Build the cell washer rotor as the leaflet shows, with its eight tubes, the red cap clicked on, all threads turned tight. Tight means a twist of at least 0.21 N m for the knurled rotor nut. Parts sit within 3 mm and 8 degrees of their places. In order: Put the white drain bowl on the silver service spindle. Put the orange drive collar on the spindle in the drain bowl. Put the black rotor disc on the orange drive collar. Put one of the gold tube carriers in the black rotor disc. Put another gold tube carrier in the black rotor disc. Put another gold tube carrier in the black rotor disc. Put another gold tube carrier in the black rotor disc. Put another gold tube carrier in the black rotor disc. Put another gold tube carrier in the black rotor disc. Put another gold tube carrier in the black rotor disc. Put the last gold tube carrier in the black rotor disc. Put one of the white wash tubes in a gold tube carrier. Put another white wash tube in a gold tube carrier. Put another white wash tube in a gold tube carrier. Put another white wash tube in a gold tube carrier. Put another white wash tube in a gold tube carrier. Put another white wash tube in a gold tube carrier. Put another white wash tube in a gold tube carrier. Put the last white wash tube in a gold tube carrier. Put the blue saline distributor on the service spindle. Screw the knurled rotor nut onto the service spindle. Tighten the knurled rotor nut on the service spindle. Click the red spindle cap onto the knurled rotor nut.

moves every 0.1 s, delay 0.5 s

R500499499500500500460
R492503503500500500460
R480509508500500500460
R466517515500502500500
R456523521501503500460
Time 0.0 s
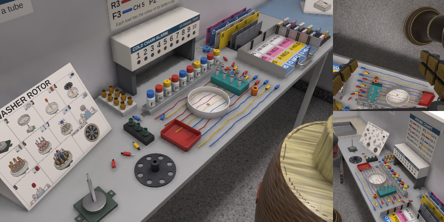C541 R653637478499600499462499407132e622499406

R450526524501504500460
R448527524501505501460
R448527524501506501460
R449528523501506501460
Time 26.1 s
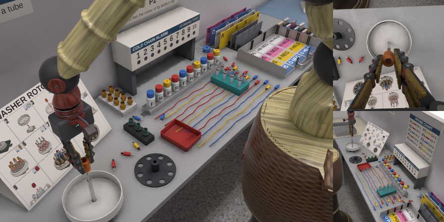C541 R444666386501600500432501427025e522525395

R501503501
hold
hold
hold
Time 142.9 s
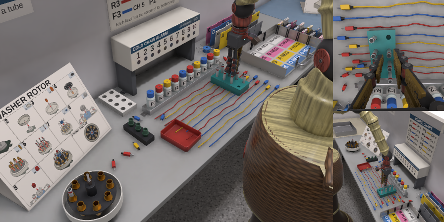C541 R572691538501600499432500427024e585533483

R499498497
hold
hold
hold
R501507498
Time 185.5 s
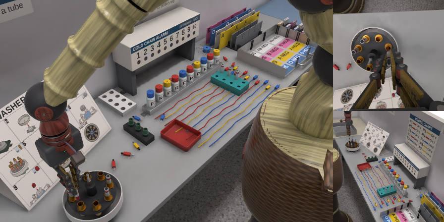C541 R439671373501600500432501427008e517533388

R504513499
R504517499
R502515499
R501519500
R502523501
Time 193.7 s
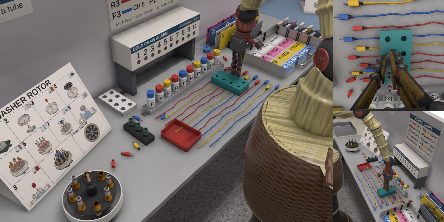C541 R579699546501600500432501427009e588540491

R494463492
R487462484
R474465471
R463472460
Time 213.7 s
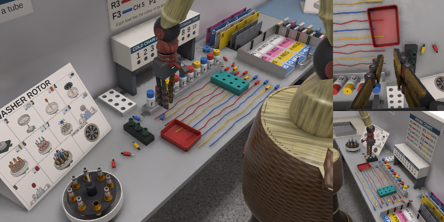C541 R502679472500600499432499427024e546519443

R539502552
R539502553
R539503553
R538503553
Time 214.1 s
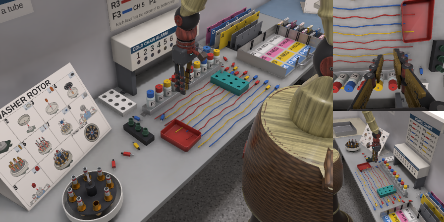C541 R518680494500600498432499427024e555521456

R538503553
R539504552
R539505552
R538507550501500498500
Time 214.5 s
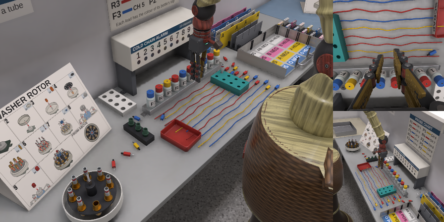C541 R534682516500600499432499427024e564524468

R533508544
R525509535
R515510521
R507509508
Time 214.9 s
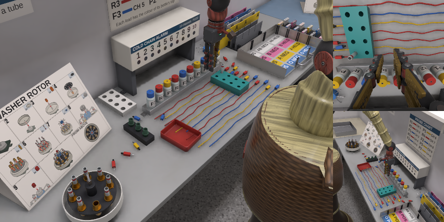C541 R549684538500600499432499427024e573531480

R501505500
hold
hold
hold
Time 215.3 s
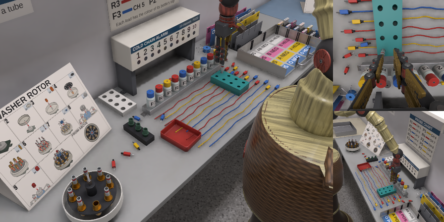C541 R563688557501600499432499427024e580539490

hold
hold
hold
R500498497
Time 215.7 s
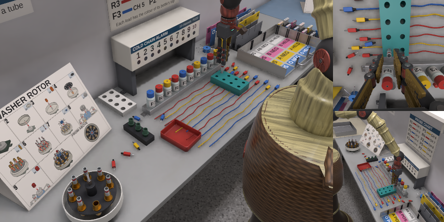C541 R564691559501600499432500427024e581542492

hold
hold
hold
R500506499
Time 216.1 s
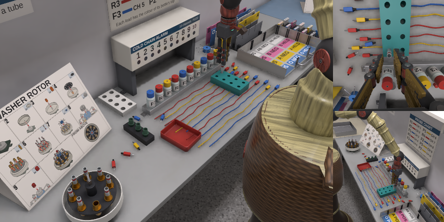C541 R564691559501600500432501427024e581542492

R500514499
R500519498
R500516499501500501476
R501509498
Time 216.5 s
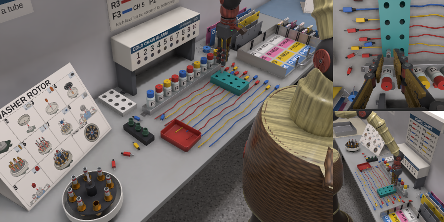C541 R564691559501600500432501427024e581542492

hold
hold
hold
hold
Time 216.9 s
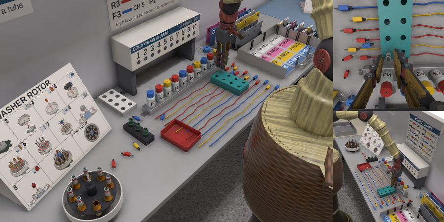C541 R564697559501600499432500427024e580546494

hold
hold
R501496499
R501485499
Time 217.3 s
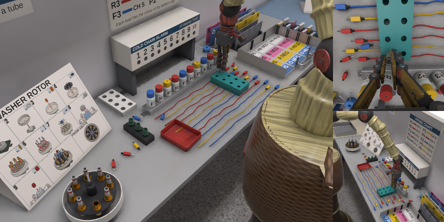C541 R564699559501600500432500427010e580547494

R500471498
R495461491
R489460479
R480464465
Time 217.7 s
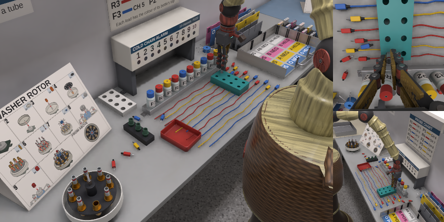C541 R564699559501600500432500427009e580548494

R472469453
R467474446
R466478444
R466481443
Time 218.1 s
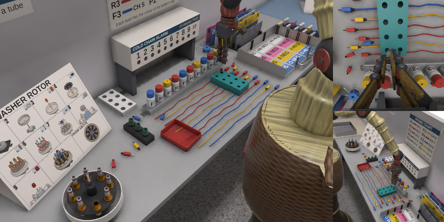C541 R563687557500600501432501427009e581540490

R466484442
R466485442
R465486442
R465488441
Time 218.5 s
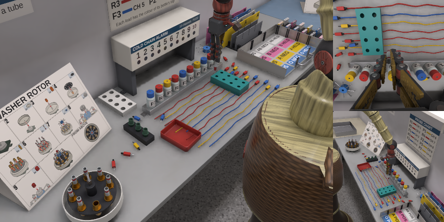C541 R551675538501600502432502427009e576526477

R465489441
R465489441
R465489442
R465490441498500501500
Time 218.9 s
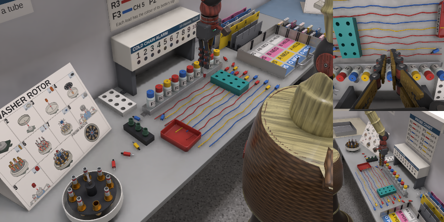C541 R537669515501600501432502427009e569516462

R464492441
R464492441
R464493441
R464493441
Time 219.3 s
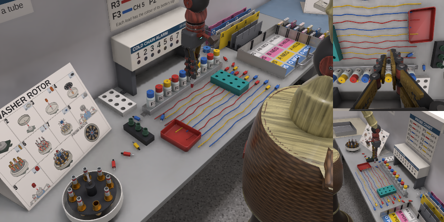C541 R522665491502600502432502427009e564510447

R465494441
R465495442
R465495442
R464496442
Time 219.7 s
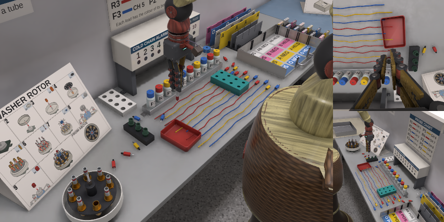C541 R508662467502600501432502427009e559507434

R464497442
R465498442498500501500
R465499442
R465500442
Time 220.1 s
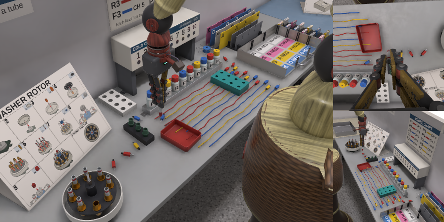C541 R493660443502600501432502427009e553507423

R465502442
R465504442
R465506442
R466509444
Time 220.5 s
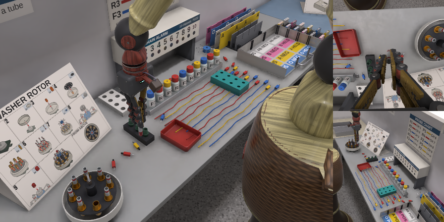C541 R478659419502600501432502427009e546509412

R469512449
R476515460
R484516473
R492515485
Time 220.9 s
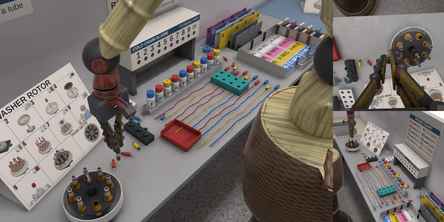C541 R465660398502600501432502427009e537514401

R497512493
R500508498
R501505500
hold
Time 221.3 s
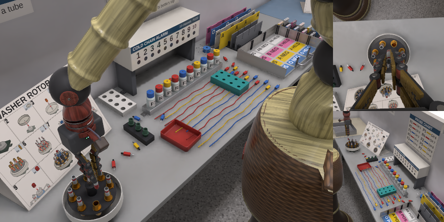C541 R451666376502600501432502427009e527523391

hold
hold
hold
hold
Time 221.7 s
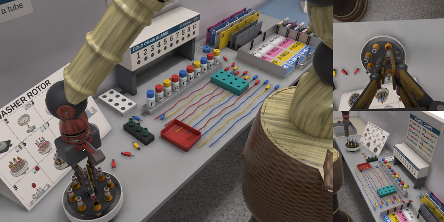C541 R450671373501600500432501427008e523527388

hold
R502498502
hold
R502498502
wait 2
R503506499
R504513498
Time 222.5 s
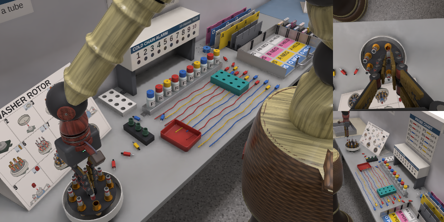C541 R450671373501600500432501427008e523527388

R504516499
R502515500
R502519501
R502524501
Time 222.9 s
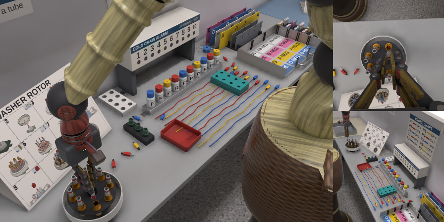C541 R450671374501600500432501427008e523527388

R502523501
R501517500500500501510
R501507500500500501509
Re489502499
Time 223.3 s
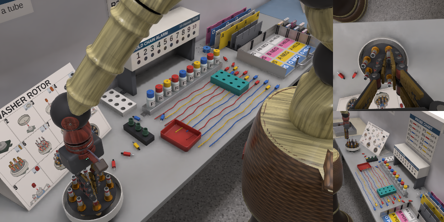C541 R451679373501600500432501427008e521531387

hold
R502499501
hold
R501496501
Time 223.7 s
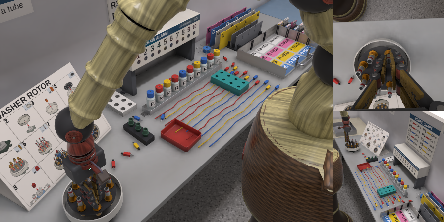C541 R450688373501600500432501427008e517537387

R501484501
R503471503500500500529
R509462513500499500500
R517460526500497500500
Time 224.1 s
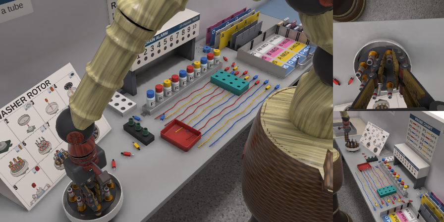C541 R451688373501600500432501427018e516537386

R523465541500494500500
R529474551500492499500
R532483557500490499500
R532488557500488499500
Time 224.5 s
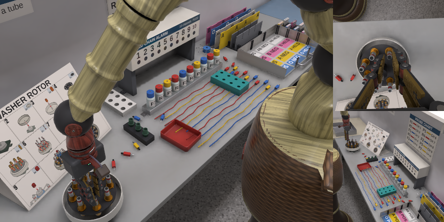C541 R451681374501600500432501427018e518533387

R533491558501486499500
R534493558501485499500
R534495558501485499500
R534497559501484499500
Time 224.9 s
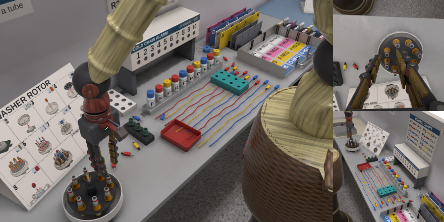C541 R461668391500600500439500421041e528520396

R534498559501483500500
R534499559501483500500
R535500559501482499500
R534500559502482499500
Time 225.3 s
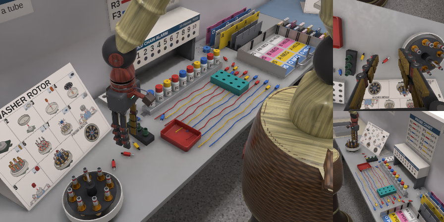C541 R474665415500600499456499410047e537513408

R534501559502482499500
R533501559501482499500
R534502560501482499500
R534503560501482499500
